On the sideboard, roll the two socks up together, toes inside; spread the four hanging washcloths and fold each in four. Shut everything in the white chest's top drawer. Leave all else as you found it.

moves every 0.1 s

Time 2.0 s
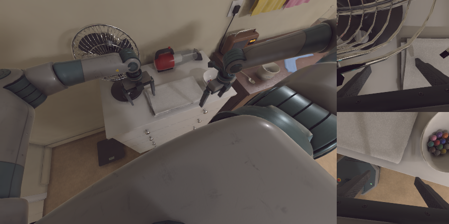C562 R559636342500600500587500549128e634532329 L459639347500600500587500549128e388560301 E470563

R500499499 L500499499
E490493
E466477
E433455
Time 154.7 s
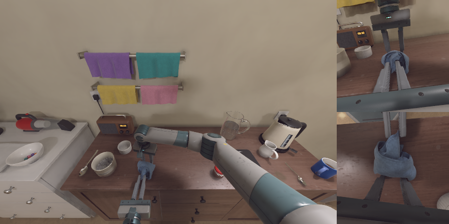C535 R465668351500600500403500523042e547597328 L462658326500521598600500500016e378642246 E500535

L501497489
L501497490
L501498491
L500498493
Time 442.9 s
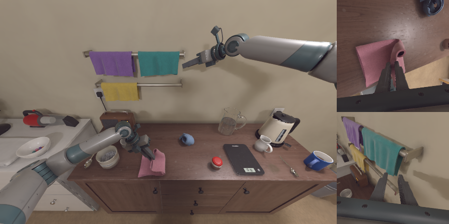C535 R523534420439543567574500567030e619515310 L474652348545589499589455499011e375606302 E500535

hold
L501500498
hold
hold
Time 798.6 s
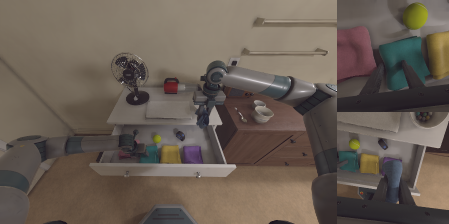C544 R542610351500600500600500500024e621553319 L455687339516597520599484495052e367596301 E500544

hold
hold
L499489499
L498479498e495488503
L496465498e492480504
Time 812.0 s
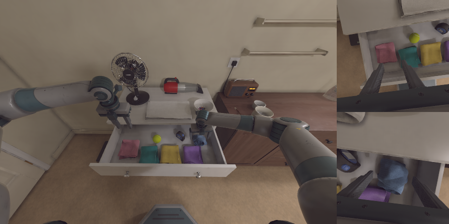C544 R556678368514598514599486496114e615587314 L439618347500599514600500498052e359553308 E500544

R497475495e503486504
R497474494
R498474493
R498474493
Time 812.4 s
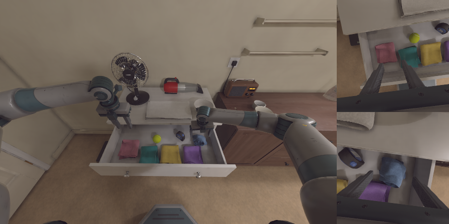C544 R555669366514598514599486496114e617582315 L439618347500599514600500498052e359553308 E500544

R498475493
R498475492
R499476491500500501500
R498477489501500502500
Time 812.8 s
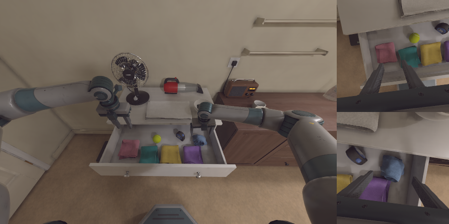C544 R555660363514598514599487496114e619578315 L439618347500599514600500498052e359553308 E500544

R498478487501499504500
R498478486501499504500
R498478485501499505500
R498479484501500505500
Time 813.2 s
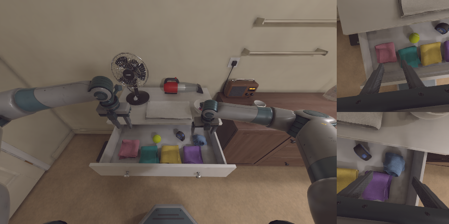C544 R554652358508598516600492497114e624575312 L439617347500599514600500498052e359553308 E500544

R498479484501500505500e513489492
R497479484501499505500
R498480485501499504500
R498483487500499504500
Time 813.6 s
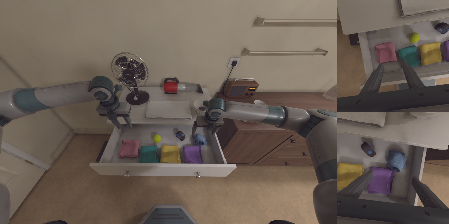C544 R553645353502598518600498498114e629572309 L439618347500599514600500498052e359554308 E500544

R499487490500500503500
R499492494
hold
hold
hold
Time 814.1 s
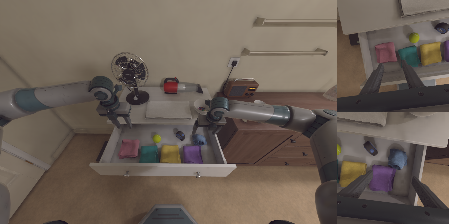C544 R552643351500598517600500498114e631571307 L439618347500599514600500498052e359554308 E500544

R493500494500500500460
R484500488499500500460
R474501481499500500460
R467501477498500500460
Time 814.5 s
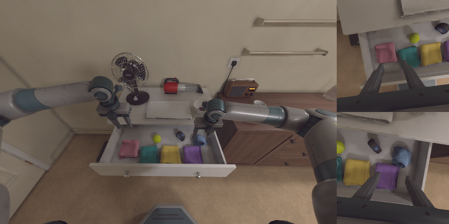C544 R546643347500599517600500498074e628572310 L439618347500599514600500498052e359554308 E500544

R463501474498500500460
R462501473498500500460
R462501473498500500472e468509521
R462501473498500500500e466508521
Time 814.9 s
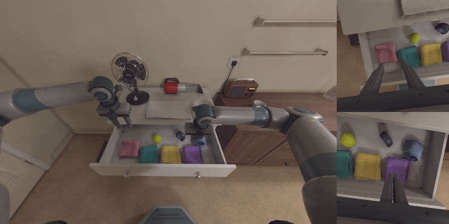C544 R532644338500599514600500498004e618576317 L439618347500599514600500498052e359553308 E500544

R462501473498499500500
R462501473498499500500
R462501472497500500500
R462501473
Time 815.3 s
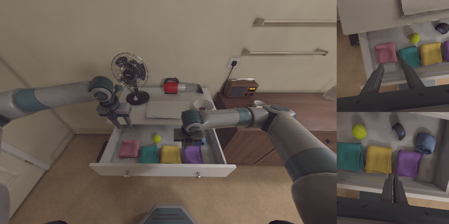C544 R518644329501599511600500498004e604580324 L439618347500599514600500498052e359553308 E500544

R463501473498500500500
R463501473498500501500
R463501473498500501500
R463502472498500501500e457509510
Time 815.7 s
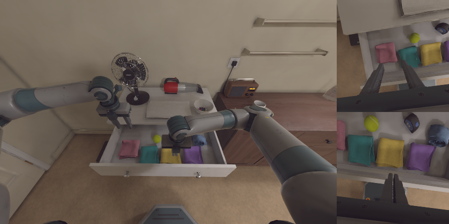C544 R505645319500600509600500498004e589585329 L439618347500599514600500498052e359553308 E500544

R464503472
R466505471500500500500e455502509
R472509468503500500500e456499508
R477513466506500500500e457502505
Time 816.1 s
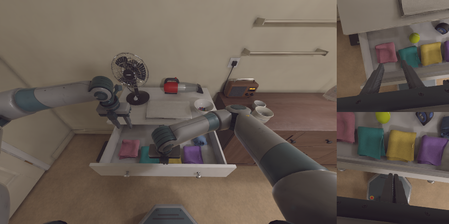C544 R493648309501599511600500498004e572586333 L439618347500599514600500498052e359553308 E500544

R481517465508500501500e455501503
R483519466509500501500e453502501
R488524474512500500500e453498501
R492529483515499500500e456504497
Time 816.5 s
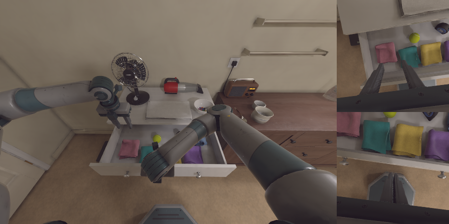C544 R487656298501597524600500498004e555587334 L439618347500599514600500498052e359554308 E500544

R497533492517499500500e463513492
R500535498518500500500e469523487
R501535504519500500500e475527485
R501532509518500500500e481525485
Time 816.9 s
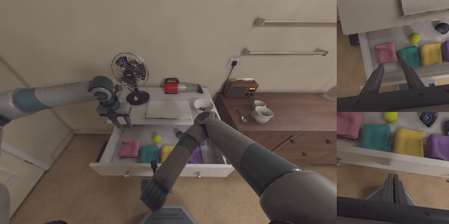C544 R486669298501589545600500498004e542593330 L439618347500599514600500498052e360553308 E500544

R500526512514500500500e492523487
R500519512510500500500
R501510508506500500500
hold
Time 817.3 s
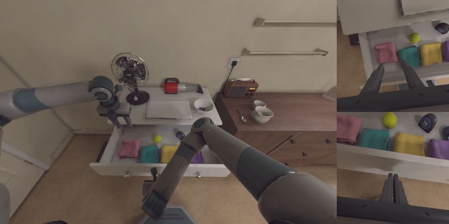C544 R486675302502583556600500498004e540600326 L439618347500599514600500498052e360553308 E500544

hold
hold
R501499501
R501499504
R501500505
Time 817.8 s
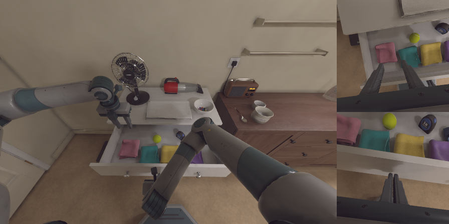C544 R486675303502583556600500498004e540600326 L439618347500599514600500498052e360553308 E500544

R501500505
R501499505
R500499506 L501499499
R500499507
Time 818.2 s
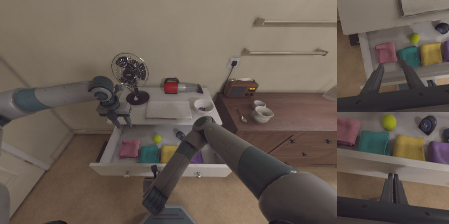C544 R486675306502583556600500498004e541599327 L439618347500599514600500498052e360553308 E500544

R501499508
R501499509
R501499511
R501499514e506490506
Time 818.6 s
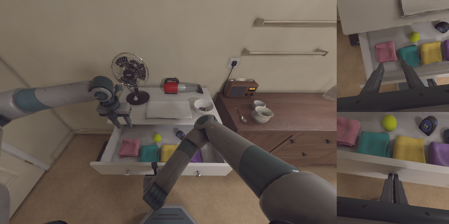C544 R486675309501583555600500498004e543597328 L439618347500599514600500498052e359554308 E500544

R501499515e507489507
R501499517e507489506
R501499518e509490506
R501499519e509490506
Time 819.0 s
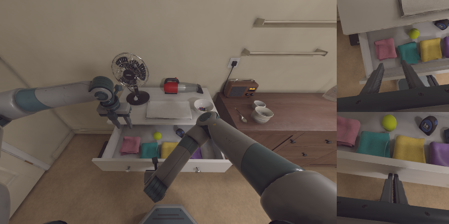C544 R486675314501583555600500498004e545594330 L439618347500599514600500498052e360554308 E500544

R502499521e510490506
R501499522e510490506
R501499523e510489506
R501499523e509488506
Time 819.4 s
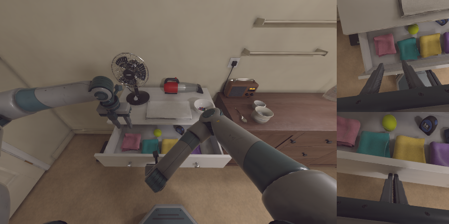C544 R486675322501583555600500498004e549591332 L439618347500599514600500498052e360554308 E500544

R502499524e509489505
R502499524e510489505
R502499523e509490505
R502499523e508491504
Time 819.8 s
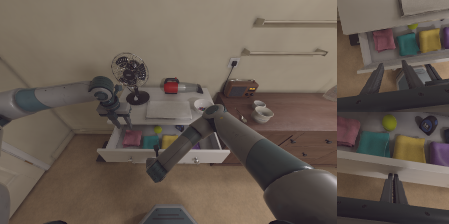C544 R487675330501583555600500498004e552587334 L439618347500599514600500498052e360553308 E500544

R501499524e508491504
R501499524e508490504
R501498524
R501498523
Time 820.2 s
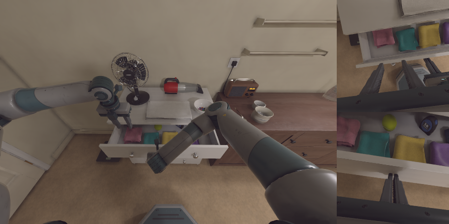C544 R487675338501583555600500498004e554584335 L439618347500599514600500498052e359553308 E500544

R502498523
R501498523
R502498524e505491503
R502498524e505491503
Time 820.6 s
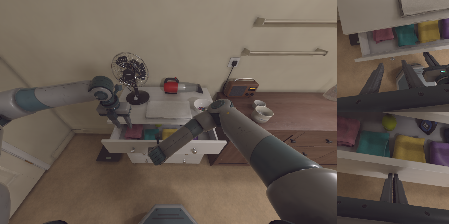C544 R487675345501584555600500498004e556582336 L439618347500599514600500498052e359553308 E500544

R502498524e505491503
R501498524e505494502
R501499524e504494502
R501499523e503496501
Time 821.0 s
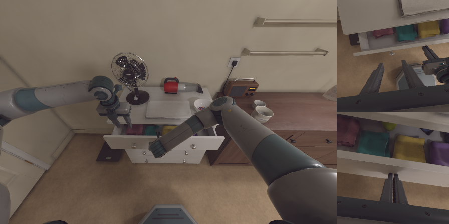C544 R487675354501583555600500498004e558579336 L439617347500599514600500498052e359553308 E500544

R501499523e503496501
R501498523e503496501
R501498524e502493502
R502498523
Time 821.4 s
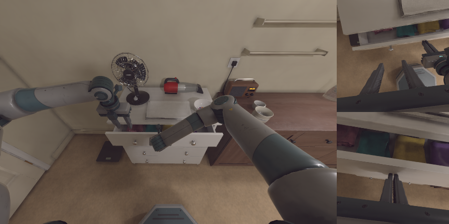C544 R487675362501583555600500498004e559577337 L439618347500599514600500498052e359553308 E500544

R502498522
R501498519
R501498518
R501498516
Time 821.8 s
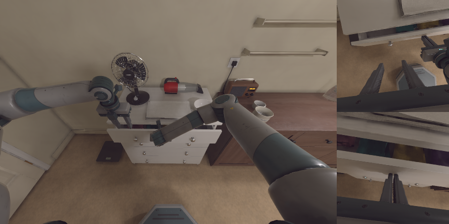C544 R487675368501583555600500498004e559576337 L439618347500599514600500498052e359553308 E500544

R501498515
R502498514
R501498513e498496501
R501498512
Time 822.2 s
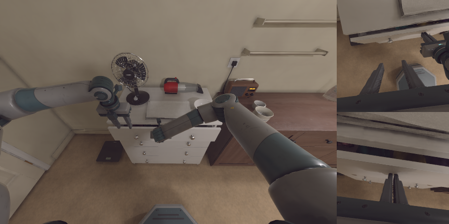C544 R487675373501583555600500498004e559575337 L439618347500599514600500498052e359553308 E500544

R501498510
hold
hold
hold
R501499502
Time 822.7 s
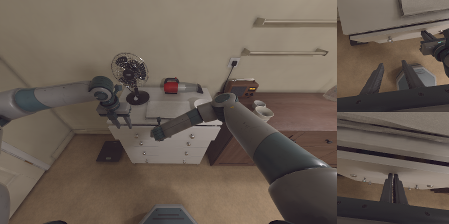C544 R487675374501583555600500498004e559575337 L439618347500599514600500498052e359553308 E500544

R501499503
R501499504
R501499504
R501499505
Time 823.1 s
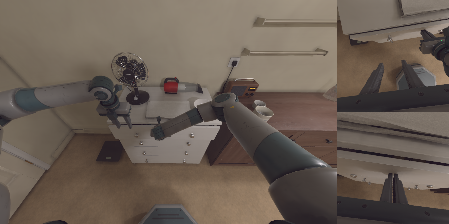C544 R487675376501583555600500498004e559575337 L439618347500599514600500498052e359553308 E500544

R501499505
R501499505
R501499505
R501499505
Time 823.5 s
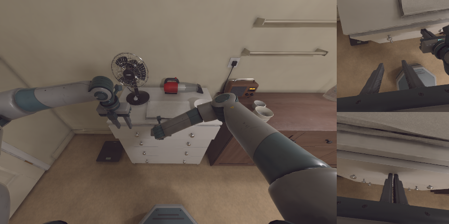C544 R487675377502583555600500498004e559575337 L439618347500599514600500498052e359553308 E500544

R501499505
R501499505
R501499505
R501499505
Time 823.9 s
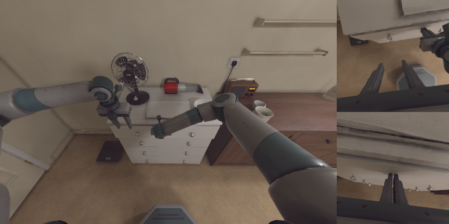C544 R487675379502583555600500498004e559575337 L439618347500599514600500498052e359553308 E500544

R501499505
R501499505
R501499505
R501499504
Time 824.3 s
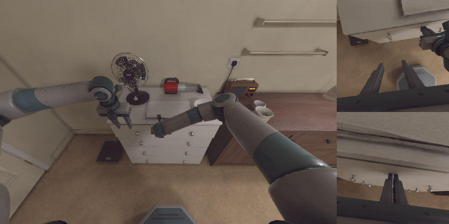C544 R487675380501583556600500498004e559575337 L439618347500599514600500498052e359553308 E500544

R501499503
R501498503
R501498503
R501498503
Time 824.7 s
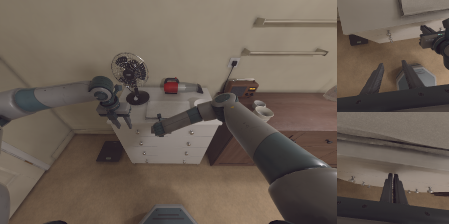C544 R488675382502583556600500498004e559575337 L439618346500599514600500498052e359553308 E500544

R501499503
R501499503
R501499503
R501499503e499499500
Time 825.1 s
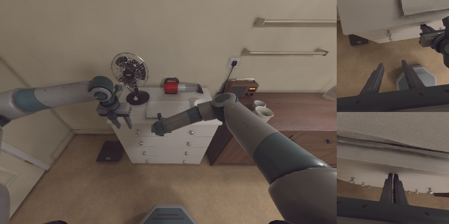C544 R488675383501583556600500498004e559575337 L439618346500599514600500498052e359553308 E500544

R501499503e498499500
R501499503e498499500
R501499505e498499500
R501499506
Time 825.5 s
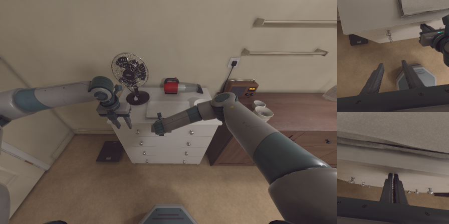C544 R488675384501583555600500498004e558574338 L439618347500599515600500498052e359554308 E500544

R501499500500500500500
hold
hold
hold
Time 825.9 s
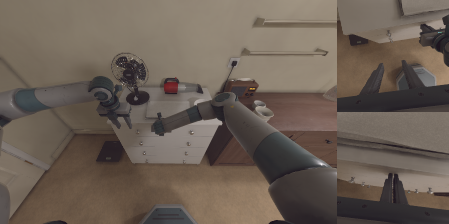C544 R488675384502584555600500498004e558574337 L439618347500599514600500498052e359554308 E500544

hold
hold
R501497491502500501540
R502494482502500501540
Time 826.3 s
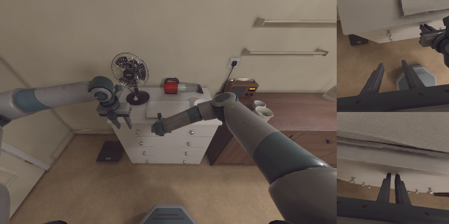C544 R488675382501583556600500498027e559574337 L439618347500599514600500498052e359553308 E500544

R507489470501499500540
R514484466500499500540e517492501
R524481467497500500538e525485502
R532480472495500500500e533481501
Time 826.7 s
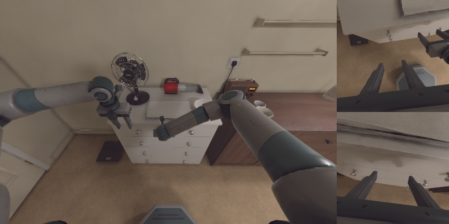C544 R493670371500584555600500499090e565572338 L439618347500599514600500498052e359553308 E500544

R536479476493500500500e538478500
R538478477493500500500e540477498
R538477477493501500500e538476497
R538477477493501500500e538476495
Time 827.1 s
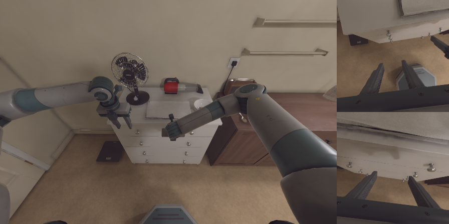C544 R506662363500588548600501498090e579563337 L439618347500599514600500498052e359553308 E500544

R538477478493500500500e538475493
R538478478493500500500
R539478477493500500500
R539478477493500500500
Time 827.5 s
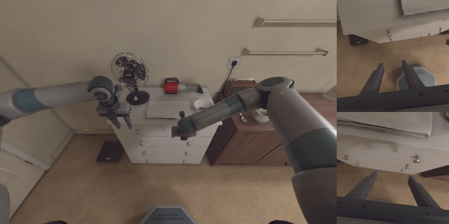C544 R520654355500591541600501499090e594555334 L439618347500599514600500498052e359553308 E500544

R538477477493500499500e538476485 Le501502501
R536478478493500499500e536476484
R530482482494500499500e528479486
R523487486496500500500
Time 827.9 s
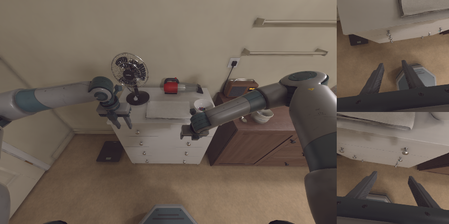C544 R532647348500594534600500499090e607547328 L439618347500599514600500498052e359554308 E500544

R513492492
R506496496499501500500
hold
hold
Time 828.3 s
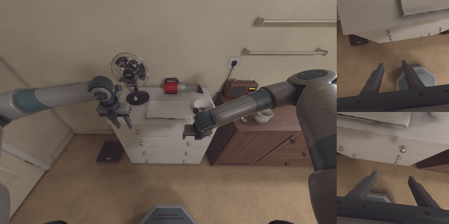C544 R534645346500595532600501498090e610545326 L439618347500599514600500498052e359554308 E500544

hold
hold
hold
hold
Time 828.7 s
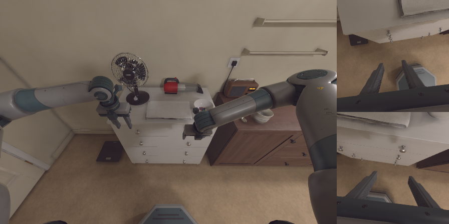C544 R534645346500595532600501498090e610545326 L439618347500599514600500498052e359554308 E500544

hold
hold
hold
hold
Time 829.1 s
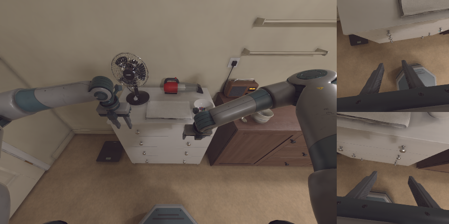C544 R534645346500595532600501498090e610545326 L439618347500599514600500498052e359554308 E500544

done
